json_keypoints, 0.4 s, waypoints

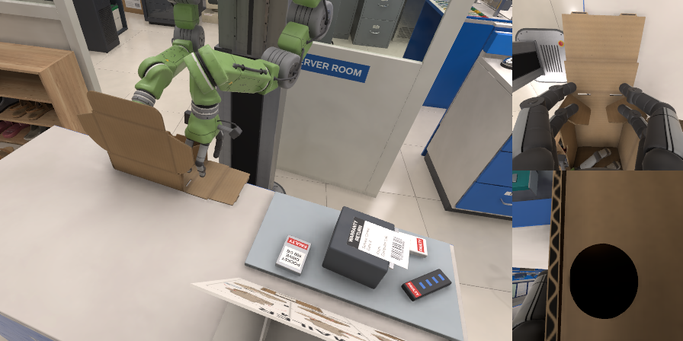R 483 -159 38, 84 1 -54, 3 100 5, 3, tips 18 -14 145, 18 5 145, -18 6 146, -18 -12 145. L 438 69 58, 0 -10 -100, 100 -1 0, 62, tips 19 39 147, 18 -39 146, -18 -38 146, -18 41 147. Base. Camera 950 368 573, -70 -21 -68, -34 94 6
{"right": {"points": [382.3, -160.1, 102.9, 482.9, -170.9, 37.4, 483.5, -148.0, 38.5], "thumb": [18.0, -14.2, 144.5], "index": [18.4, 4.7, 144.5], "middle": [-18.4, 6.3, 145.5], "ring": [-18.4, -12.5, 145.0]}, "left": {"points": [438.0, 80.2, 177.0, 479.4, 68.5, 57.6, 397.3, 69.0, 57.4], "thumb": [18.9, 38.9, 146.7], "index": [18.4, -39.1, 146.4], "middle": [-18.4, -38.2, 146.5], "ring": [-18.4, 41.2, 147.1]}, "base": [0.0, 0.0, 0.000]}

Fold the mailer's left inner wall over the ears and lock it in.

{"right": {"points": [381.5, -159.6, 95.0, 482.6, -168.8, 30.3, 483.1, -148.9, 31.4], "thumb": [18.2, 8.9, 132.1], "index": [17.4, -22.4, 128.5], "middle": [-19.4, -32.7, 115.6], "ring": [-18.9, 24.4, 120.7]}, "left": {"points": [365.6, 158.5, 170.7, 431.6, 158.0, 65.1, 367.1, 158.5, 46.1], "thumb": [18.9, 30.8, 145.7], "index": [18.4, -28.1, 145.4], "middle": [-18.4, -27.1, 145.5], "ring": [-18.4, 30.0, 145.4]}}
